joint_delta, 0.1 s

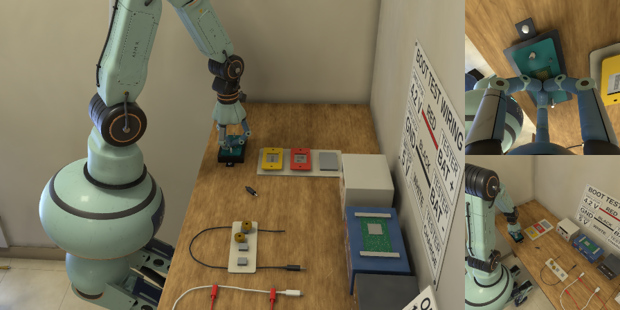R joints -32 3 140 -13 27 96, 232 158 24, 0 1 -100, 59 -81 0, 4, tips 0 -10 133, 9 5 133, -9 5 132. Torso joints 165. Camera 324 -1143 811, -6 85 -53, 100 4 -4

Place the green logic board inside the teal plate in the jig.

R497501502498498511500t500500500i500500500m500500500
